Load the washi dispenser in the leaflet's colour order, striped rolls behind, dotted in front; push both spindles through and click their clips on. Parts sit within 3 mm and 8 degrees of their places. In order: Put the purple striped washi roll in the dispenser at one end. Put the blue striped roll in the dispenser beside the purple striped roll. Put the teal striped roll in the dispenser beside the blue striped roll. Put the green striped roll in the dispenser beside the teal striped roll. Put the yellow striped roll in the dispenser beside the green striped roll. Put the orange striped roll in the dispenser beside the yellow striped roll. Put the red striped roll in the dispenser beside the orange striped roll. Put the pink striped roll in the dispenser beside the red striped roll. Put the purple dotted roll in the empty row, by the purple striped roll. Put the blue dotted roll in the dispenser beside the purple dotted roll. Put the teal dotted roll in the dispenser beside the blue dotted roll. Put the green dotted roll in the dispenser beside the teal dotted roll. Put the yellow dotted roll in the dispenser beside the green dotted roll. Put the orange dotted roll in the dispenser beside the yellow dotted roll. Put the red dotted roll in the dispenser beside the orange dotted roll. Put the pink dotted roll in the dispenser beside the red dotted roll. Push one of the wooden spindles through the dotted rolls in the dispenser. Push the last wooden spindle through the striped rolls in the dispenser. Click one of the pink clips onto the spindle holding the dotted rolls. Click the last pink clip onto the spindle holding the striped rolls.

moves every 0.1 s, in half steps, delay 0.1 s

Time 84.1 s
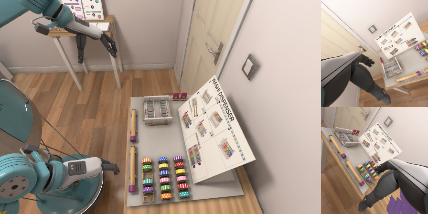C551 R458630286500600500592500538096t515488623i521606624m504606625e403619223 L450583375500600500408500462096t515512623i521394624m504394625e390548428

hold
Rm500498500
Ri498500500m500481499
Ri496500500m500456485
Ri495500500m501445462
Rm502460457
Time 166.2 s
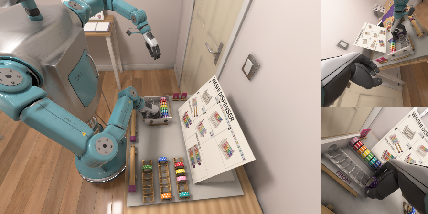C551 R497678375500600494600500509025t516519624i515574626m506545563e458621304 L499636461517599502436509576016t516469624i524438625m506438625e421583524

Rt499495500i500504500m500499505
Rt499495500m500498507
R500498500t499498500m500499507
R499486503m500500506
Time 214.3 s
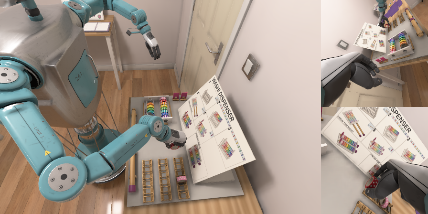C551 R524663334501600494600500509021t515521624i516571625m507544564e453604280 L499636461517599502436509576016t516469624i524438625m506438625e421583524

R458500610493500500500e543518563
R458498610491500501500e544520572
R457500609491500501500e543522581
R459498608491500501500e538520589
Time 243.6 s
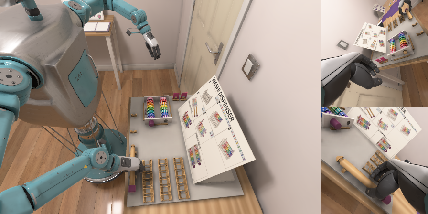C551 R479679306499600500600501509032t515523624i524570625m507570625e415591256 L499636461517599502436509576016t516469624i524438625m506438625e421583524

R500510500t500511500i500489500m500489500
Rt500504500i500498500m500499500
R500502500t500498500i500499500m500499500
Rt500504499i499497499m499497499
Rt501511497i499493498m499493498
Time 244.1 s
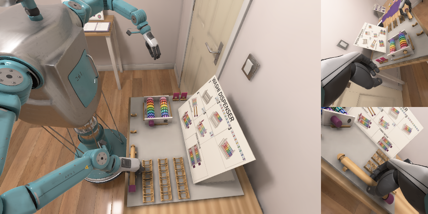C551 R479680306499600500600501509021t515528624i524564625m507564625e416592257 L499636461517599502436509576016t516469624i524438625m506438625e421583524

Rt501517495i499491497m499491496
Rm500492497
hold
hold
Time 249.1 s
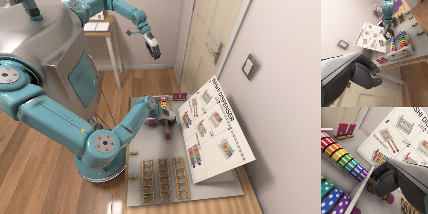C551 R518679367500600500600500509017t516530624i524562625m506562625e463611300 L499636461517599502436509576016t516469624i524438625m506438625e421583524

R501500502
R500500496t500499500i500502500m500502500
R501500481t500498500i500502500m500502500
R503500466t500494500i500506500m500507500e492488475
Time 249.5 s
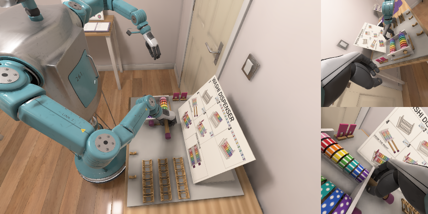C551 R518679366500600500600500509021t515528624i524564625m507564625e463611299 L499636461517599502436509576016t516469624i524438625m506438625e421583524

R506500439t500491500i500510500m500510500e486482457
R509498416t500493500e476478442
R511498403
R511498403
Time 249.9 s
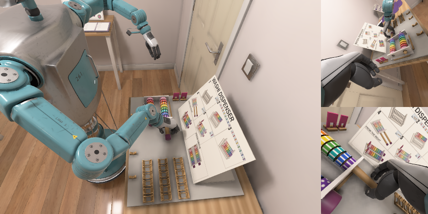C551 R520679353500600500600500509038t515520624i524573625m507574625e460608292 L499636461517599502436510576016t516469624i524438625m506438625e421583524

R506500420498500501500
R502498441
R483498471
R465500495
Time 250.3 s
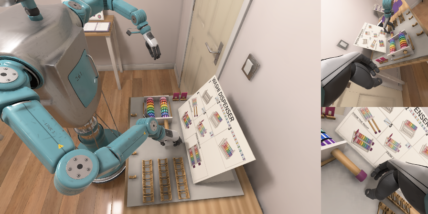C551 R519678338500600500600500509040t515519624i524574625m507574625e453604281 L499636461517599502436509576016t516469624i524438625m506438625e421583524

R462500515
R474500527e505502504
R487502533
R494500534
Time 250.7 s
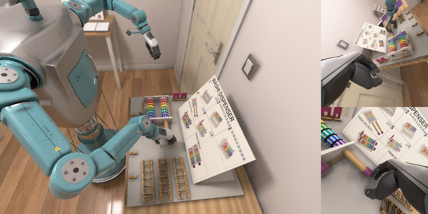C551 R514678341500600500600500509040t515519624i524574625m507574625e452605280 L499636461517599502436509576016t516469624i523438625m506438625e421583524

R495500535
R496500537
R496500544
R496500549
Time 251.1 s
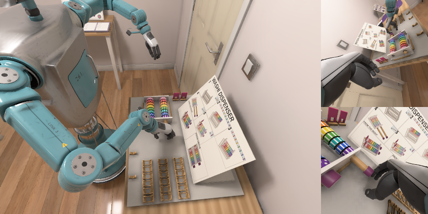C551 R513678350500600500600500509040t515519624i524574625m507574625e456608286 L499636461517599502436509576016t516469624i524438625m506438625e421583524

R496500541
R498500529
R499500514
hold
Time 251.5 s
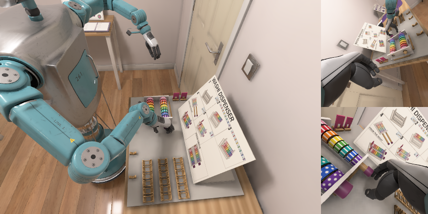C551 R512678357500600500600500509040t515519624i524574625m507574625e458609290 L499636461517599502436509576016t516469624i524438625m506438625e421583524

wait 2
R500500504
R499500510
R498500513
R498500513e507496508
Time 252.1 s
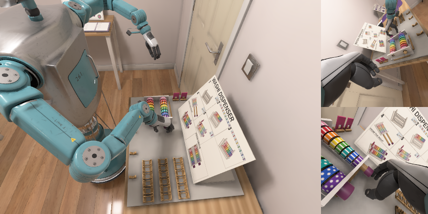C551 R512678358500600500600500509040t515519624i524574625m507574625e459610291 L499636461517599502436509576016t516469624i524438625m506438625e421583524

R500500512
R500500512
R497500511
R497500511
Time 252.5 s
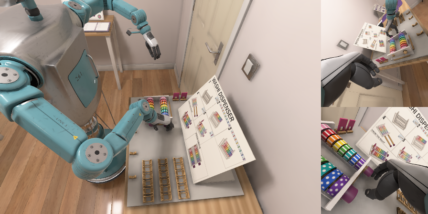C551 R512678360500600500600500509040t515519624i524574625m507574625e460610293 L499636461517599502436509576016t516469624i524438625m506438625e421583524

R500500512
R500500512
R500500512
R500500512
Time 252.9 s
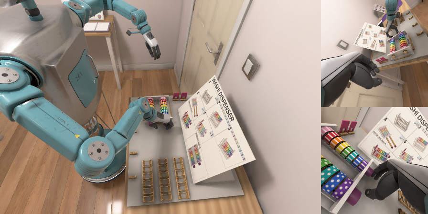C551 R512678363500600500600500509040t515519624i524574625m507574625e461610295 L499636461517599502436509576016t516469624i524438625m506438625e421583524

R499500510
R500500500
Ri501501501
Ri501502501
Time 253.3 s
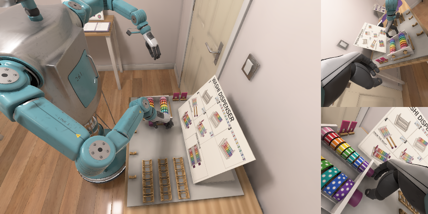C551 R512678363500600500600500508039t515519624i523574625m507574625e461611295 L499636461517599502436509576016t516469624i524438625m506438625e421583524

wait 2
Ri501501500
R499500498 L503502498
R499496487 L511508487500506500500
R497488471 L523516472502512499500
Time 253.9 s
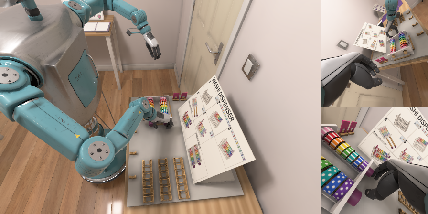C551 R511678362500600500600500509040t515519624i524575626m507574625e460610294 L500636460517598502437510577016t516469624i523438625m506438625e423584523

R492472451 L541528448504520500500
R486454436i500499500 L556540430506528499500
R480440433 L565544421506532499500
R474434439e466452439 L566546420506532499500
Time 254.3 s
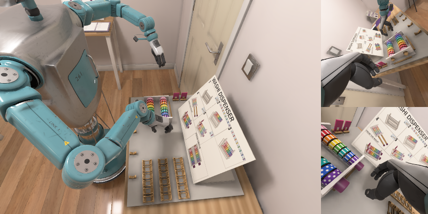C551 R509669350500600500600500509040t515519624i524575626m507574625e454604282 L511644447518598502453507588016t516469624i523438625m506438625e440593515

R475438450i499500500e470454448 L566544420508534498500
R481452460 L566544420507534496500
R488468472 L566546420506532499500
R493480483 L562546424506530499500
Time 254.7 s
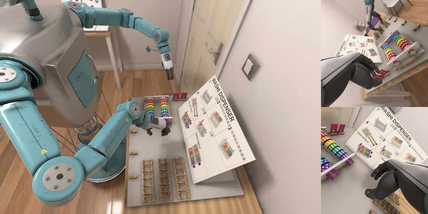C551 R504659341500600500600500509040t515519624i523575626m507574625e449597273 L525654429519598502476502597016t516469624i523438625m506438625e459601498

R496490493 L553544436505526497500
L540542453505520497500
L523536475503512498500
L508526490
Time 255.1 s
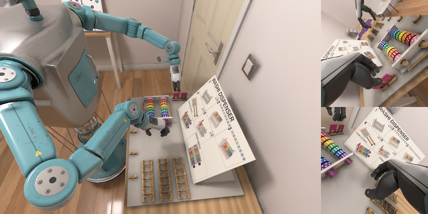C551 R504657340500600500600500509040t515519624i523575626m507574625e448596273 L534663419520598503491499600016t516469624i523438625m506438625e467606483

L502514499
hold
hold
hold
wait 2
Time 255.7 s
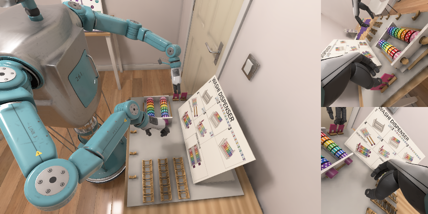C551 R504657340500600500600500509040t515519624i523575626m507574625e448596273 L534664419520598503491499600016t516469624i523438625m506438625e467607482

L501500502
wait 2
L502500499
L502510499
L501520497497500499500
L501528497e499508494
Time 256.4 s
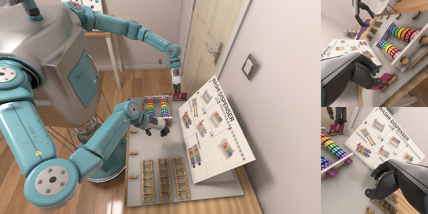C551 R504657340500600500600500509040t515519624i523575626m507574625e448596273 L534666419520598503491499600016t516469624i523438625m506438625e467608481

L502526499t500497500i500501500m500503500
L500518500t500495500i500504500m500505500
L500510500t500495500m500505500
L500504500t500495500i500504500m500505500
